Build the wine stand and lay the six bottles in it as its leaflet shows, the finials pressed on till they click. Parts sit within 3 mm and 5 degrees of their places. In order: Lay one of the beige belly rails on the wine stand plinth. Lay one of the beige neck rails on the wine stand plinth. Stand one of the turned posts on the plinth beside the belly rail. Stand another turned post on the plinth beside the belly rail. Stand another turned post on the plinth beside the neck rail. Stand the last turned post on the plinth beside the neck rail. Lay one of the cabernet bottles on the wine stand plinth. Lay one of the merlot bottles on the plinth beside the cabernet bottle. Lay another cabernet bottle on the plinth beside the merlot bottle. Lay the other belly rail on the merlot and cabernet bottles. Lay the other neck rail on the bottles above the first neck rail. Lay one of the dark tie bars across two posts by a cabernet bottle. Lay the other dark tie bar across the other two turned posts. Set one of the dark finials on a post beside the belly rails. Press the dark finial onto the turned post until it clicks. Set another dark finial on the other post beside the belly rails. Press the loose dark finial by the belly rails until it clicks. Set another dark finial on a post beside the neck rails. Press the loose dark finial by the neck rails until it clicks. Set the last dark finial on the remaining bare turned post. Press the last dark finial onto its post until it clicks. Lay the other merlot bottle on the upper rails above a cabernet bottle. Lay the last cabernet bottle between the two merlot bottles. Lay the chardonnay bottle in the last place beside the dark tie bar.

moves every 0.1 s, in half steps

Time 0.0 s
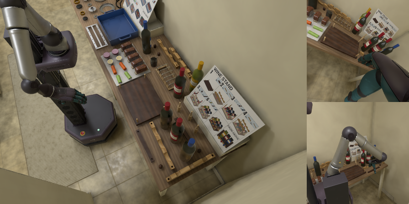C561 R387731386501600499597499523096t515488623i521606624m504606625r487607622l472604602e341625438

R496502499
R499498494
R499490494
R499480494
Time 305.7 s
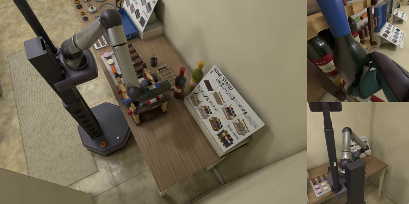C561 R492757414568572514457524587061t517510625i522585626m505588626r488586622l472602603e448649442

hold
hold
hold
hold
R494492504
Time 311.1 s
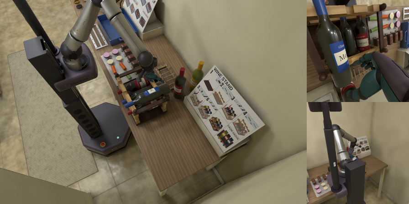C561 R500745428565575491436561548076t515501624i521592625m504593625r488593622l472593608e435638473

R536504555456478505500
R540510557456478505500
R544512561456478505500
R548518565455480507500
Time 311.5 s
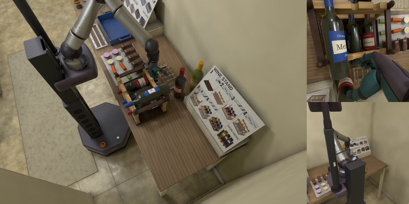C561 R507747437565574480430568522076t515501624i521592625m504593625r488593622l472593608e433644488

R551520568455480509500
R551526568455480511500
R552530564455480511500
R546534557455482513500e508620587
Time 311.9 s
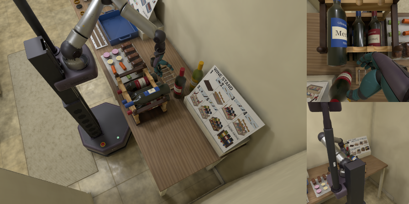C561 R516751448563571469425566497076t515501624i521592625m504593625r488593622l472593608e434658503

R543534551455482515500e507628579
R535538543457484517500e505640571
R532540534457484517500e506648559
R524544526457484519500e505646544
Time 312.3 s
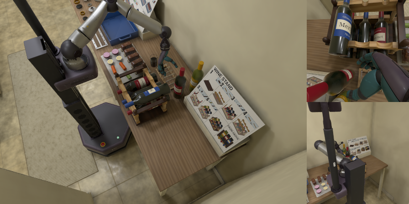C561 R522757455560568458420555474076t515501624i521592625m504593625r488593622l472593608e435680515

R521544517456484521500e504646530
R515546511458486523500e507638515
R512548505458488523500e506634502
R508550499458488523500e505628492
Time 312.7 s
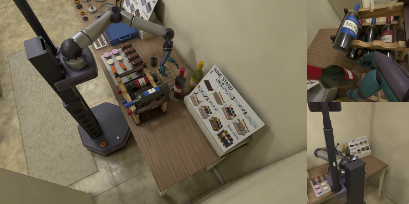C561 R525764458556563446418535456076t515501624i521592625m504593625r488593622l472593608e436703519

R508552495458488523500e509626481
R509552491458488523500e510620471
R511552489460488523500e509612463
R511546485467490520500e515598457
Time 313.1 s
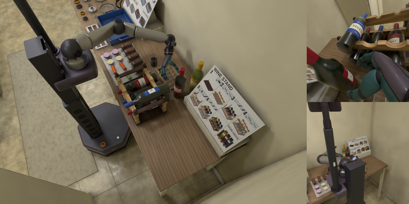C561 R527772457552556436418512444076t515501624i521592625m504593625r488593622l472593608e437722515

R513536481475492514500
R509522483485496509500
R505512488
hold
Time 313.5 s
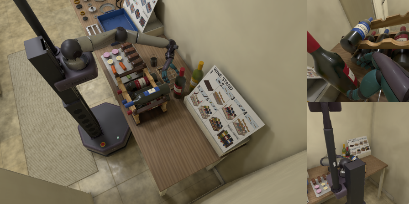C561 R529777454550552431419500441076t515501624i521592625m504593625r488593622l472593608e439731510

hold
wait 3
R500498496
R500498494
hold
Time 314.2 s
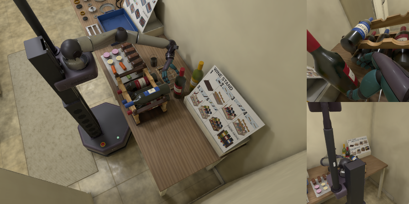C561 R529777454550552431419500441076t515501624i521592625m504593625r488593622l472593608e440731510

hold
hold
R509502487t500496500i500504500m500504500r500505500l500504498
R518506473500498498500t500490500i500510500m500510500r500510500l500508496
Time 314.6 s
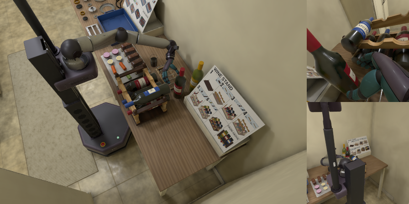C561 R530777453550552431419500441082t515498624i521596626m504595625r487596622l473594607e440731509

R531512458
R536516448
R536516448
R531514452
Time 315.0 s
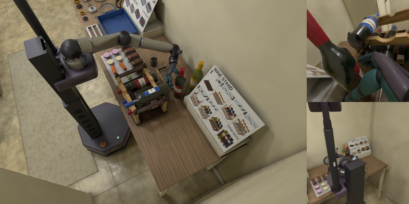C561 R536780445551552431420500441096t515491624i521603625m504602625r487602622l473599605e446732503

R527512462e527512452
R520510469e521514459
R512506479
hold
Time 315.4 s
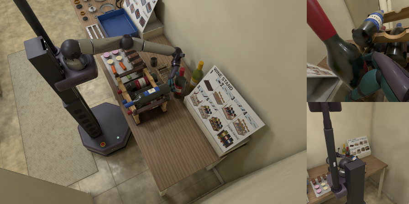C561 R539782440551552431420500441096t515491624i521602625m504602625r487602622l473599605e450734496

hold
hold
Rt500506500i500496500m500494500r500496500l499495502
hold
Rt500505500i500496500m500494500r500496500l500495502
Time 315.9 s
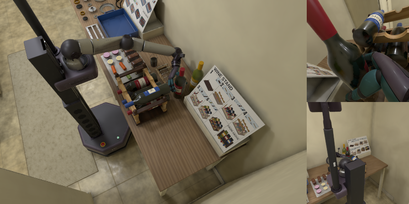C561 R539782440551552431420500440087t515496624i521598626m504598625r488599622l473592608e450734496

Rt500505500i500496500m500494500r500496500l500494501
Rt500506500i500496500m500495500
Rt500505500i500496500m500495500r500496500l499498500
Rt500505500i500496500m500495500r500496500l499502499
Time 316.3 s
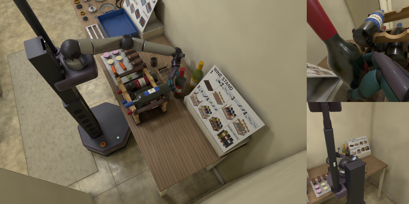C561 R539782440551552431420500440075t515502624i521593626m504591625r488595622l474583611e450734496

Rt500505500i500496500m500495500r500496500l499503498
Rt500505500i500496500m500500501r500496500l499503498
Rt499500500i500496500r500496500l499508498
Ri500496500r500496500
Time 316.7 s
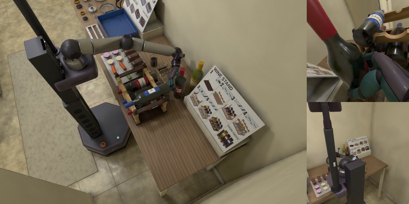C561 R539782440551552431420500440069t515505624i521588626m504590626r488590622l473584611e450734496

Ri500496500r500501500
Ri500496500m500500499
Rt501509500i500497500m500498499r500499500
Rt502526498i499489499m500494499l500499500
Rt503541493i499480498m500489499r500496500
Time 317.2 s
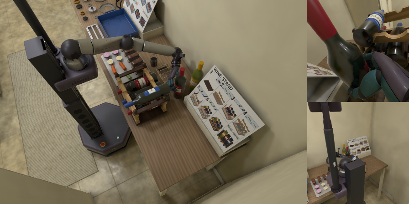C561 R539782440551552431420500440065t515507624i521586625m504589625r488590622l472589609e450734496

Rt503543490i499477497m500488498r500494500l500498501
Rt503544489i499475496m500486498l500497501
hold
Rr501494500l500499500
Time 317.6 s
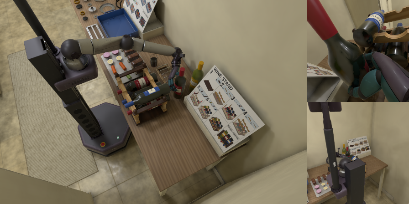C561 R539782440551552431420500440064t515508625i521585625m503589625r487590622l472586610e450734496

hold
hold
R498482498
R498460500
R498428502504502498500
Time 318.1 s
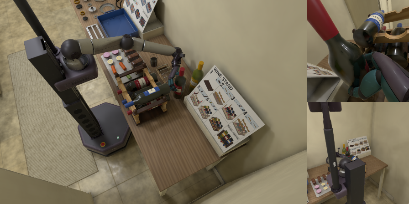C561 R539781440551553432420500440064t513508625i520585625m503589625r487590622l472587610e449734496

R493398508510506495500
R487382517523514492500
R482388525533520488500
R484404529539524487500
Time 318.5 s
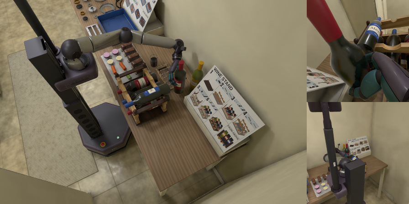C561 R538765442549557434416509446064t512508624i520585625m503589625r487590622l472587610e449723503

R484422529539526487500
R482432527541526487500
R478440523541526487500t508544489i500476497r500494500l500499500
R471442520541524485500
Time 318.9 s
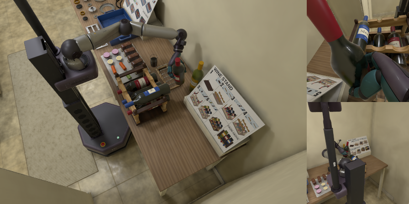C561 R536754447545568442411527463064t512508624i520585625m503589625r487590622l472586610e450709504

R463444515541524485500
R453446511541524483500
R444446502541524483500
R432448495541522483500
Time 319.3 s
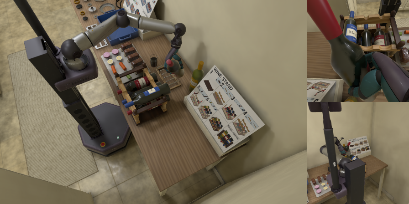C561 R529747450544576452411542483064t515509625i520586625m503589625r487590622l472586610e447696507

R421450486541520481500
R409454480542520479500
R401460475542522477500
R402468471540522479500
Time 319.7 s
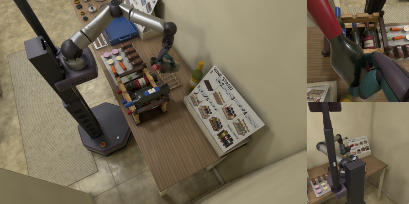C561 R516740447549580466416554505064t516509625i520586625m503589625r487590622l472586610e440682512

R406478469540524479500t503542489i500474497m502485498l500499500e466432504
R414488470537524481500e474440496
R420498472537526481500e481444489
R428506473537528481500t501542489e489446479
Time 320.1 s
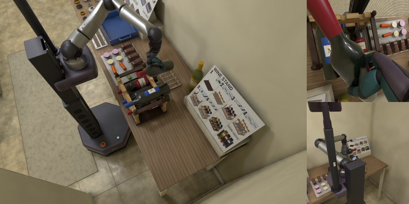C561 R502738443555580476425560529064t517509625i521587625m504589625r487590622l472585610e434671512

R434514473537528483500e498450472
R440520474537530483500e504456466
R446526476537530483500e513462461
R448530476537530483500e517466457
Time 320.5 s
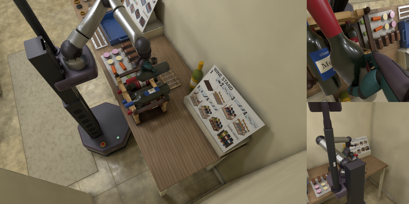C561 R492742439560578483439558553064t517510625i521587625m504590625r487590622l472585610e435664507

R449534478535530484500t499542489r500494500l500499500e524470450
R450540476535530484500e532480442
R453544479533528486500e536486438
R463548483527522490500
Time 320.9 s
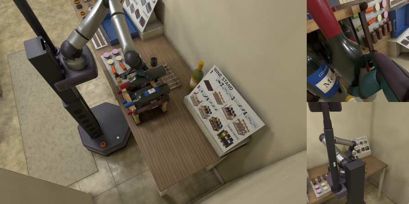C561 R485750435565575488454551573064t517509625i521587625m504589625r487590622l472584610e440660499

R475546490517514493500
R486532497
hold
hold
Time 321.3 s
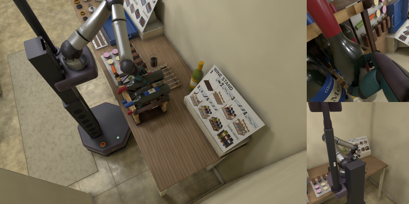C561 R482757434566574490461547579064t517509625i521587625m504589625r487590622l472584610e444661494

Rt498542489r501494500
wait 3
R496494500
Rt497542489
hold
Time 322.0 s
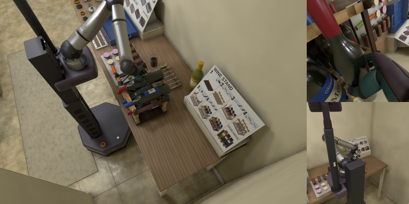C561 R482757434566574490460546579064t516509625i521586625m504590625r488590622l472584610e444661494

hold
R496506500502498498500
R496520500502498496500
R498532498
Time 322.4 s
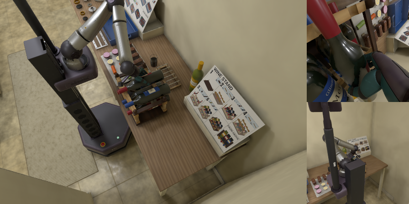C561 R482759435567573491460546579064t515509625i521586625m504590625r488590622l472584610e445662494

R496536498
R496534498
R496528500500500498500
R496522500
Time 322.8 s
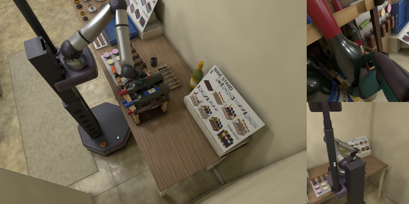C561 R483766434568573491461547579064t515509625i521587625m504590625r488590622l472584610e448666492

R496514500
R496506500
R496500500
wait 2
R498500500t498522497i500487499m500492499r500497500
Rt501500500i500500501m500499500r500499500
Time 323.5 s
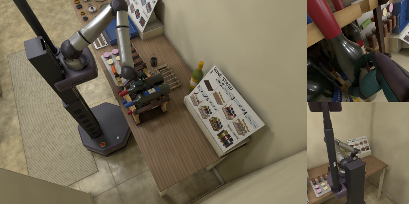C561 R482768434568573491461547579064t515509624i521586625m504590625r488591622l472584610e449668492

Rt500498500i500502500m500502500r500502500l500502500
R498500498t500497500i500504500m500504500r500505500l500505500
Rt500488499i500509500m500510500r500510500l500507499
Rt500491499m500508500r500507500
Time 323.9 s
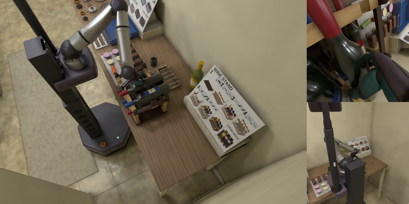C561 R483768434568573491461547579076t515503624i522592626m504595625r488597622l472589609e449668491

Rt500497500i499501500m500501500r499500500l500505498
Ri499496500m500494500r499494500
Rt500501500r500494500
Rm500496500
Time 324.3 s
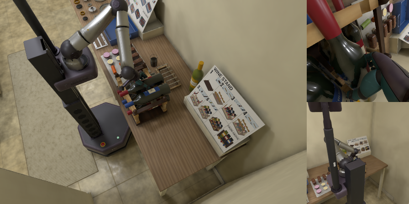C561 R482768434568573491461547579078t515501624i521593626m504594625r487594622l472592608e449668492

hold
hold
hold
Re498492494
Re496466474
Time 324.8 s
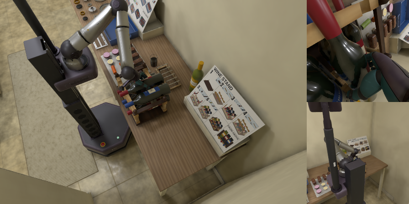C561 R482768434568573491461547579076t515501624i521592626m504592625r488593622l472592608e449667491

Re489440455
Re486428441
Re483428435
Re481432430
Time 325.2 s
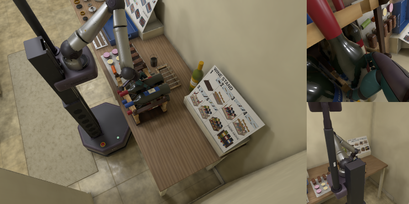C561 R482768434568573491461547579076t515501624i521592626m504592625r488593622l472592608e448657483

R498492500e476436436
R498474500e471444460
R498454500
R498432500
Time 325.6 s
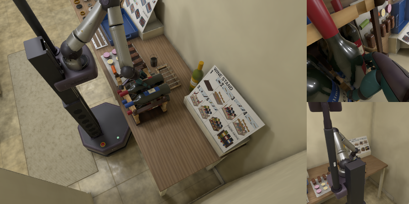C561 R482764435568573491461547579079t515501624i521595625m504595625r488593622l472592608e443647475

R500418498
R504412496498498500500
R514410501494494502500i500493500m500498500
R533406508486488505500i500493500
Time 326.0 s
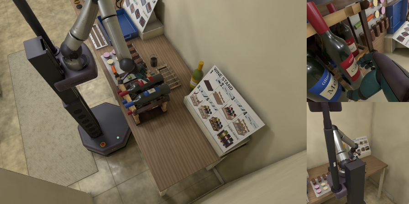C561 R484750435568573491459548577075t515501624i521591625m504592625r488593622l472592608e433639477

R555406520477480506500i500498500
R570420525469474508500i500502500m500501500
R578440528465472510500
R582460528463470509500
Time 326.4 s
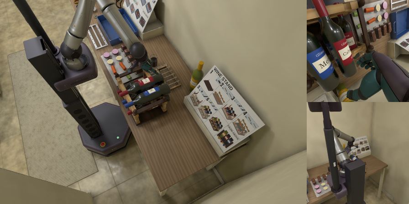C561 R495737439566575488446557562076t515501624i521592625m504593625r488593622l472592608e426636484

R584474530461470509500l500502499e518548559
R580484530461470509500
R576492529461470507500
R572498527461470507500
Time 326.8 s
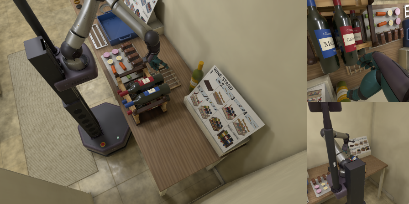C561 R509735443564575483434565537076t515501624i521592625m504593625r488593622l473591609e430644493

R568502525462470505500
R564508525460470503500
R561512522460470503500
R557518522460470501500
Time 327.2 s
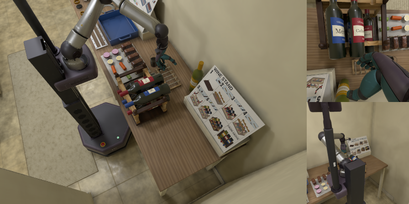C561 R520736447565572477428568510076t515501624i521592625m504593625r488593622l473591609e433654500

R551522520460470499500
R547528517460472499500
R543532517458472497500
R539536515458472497500
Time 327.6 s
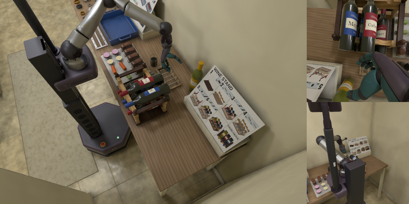C561 R528741450570566472429568482076t515501624i521592625m504593625r488593622l473591609e435665508

R535538514458472497500
R533540514458472497500
R531542514458472497500
R529546514460472497500
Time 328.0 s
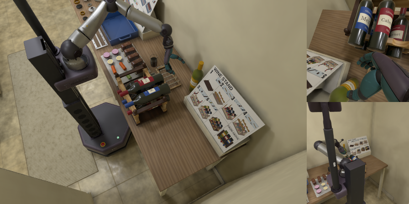C561 R534747453575558469435561455076t515501624i521592625m504593625r488593622l473591609e435678515

R527548512460472497500
R523550510458474497500e487614537
R523552512458474499500e482626535
R519554511458474499500e480622529
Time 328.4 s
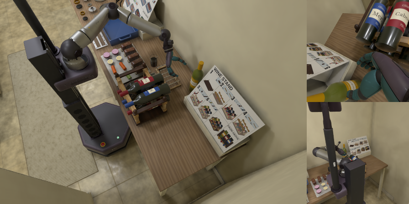C561 R539755455581550468444548432076t515501624i521592625m504593625r488593622l473591609e433695521

R519556511458474499500e483608517
R515558509458474499500
R515560511458474501500
R515562509458474501500
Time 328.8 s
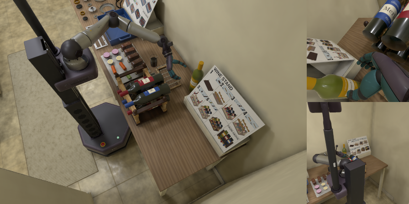C561 R542765457585542469455529415076t515501624i521592625m504593625r488593622l473591609e429713524

R520562507458474501500
R526564506458474501500
R532560502460476501500
R536552497468480502500e511578459
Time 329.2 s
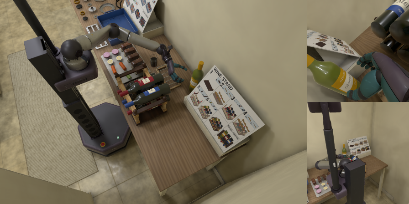C561 R547775459589536472468507406076t515501624i521592625m504593625r488593622l473591609e426732521

R537538493478486500500e521544461
R526522494
R512510495
hold
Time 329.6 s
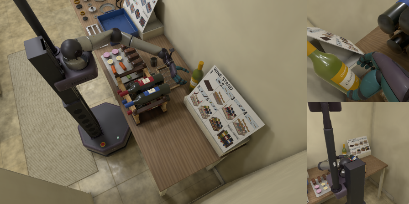C561 R551779458590534474472500404076t515501624i521592625m504593625r488593622l473591609e429738516

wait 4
R498500496
hold
hold
R515502493t500493500i500508500m500507500r500507500l499509496
R531504488t500490500i500508501m500510500r500510500l499510496
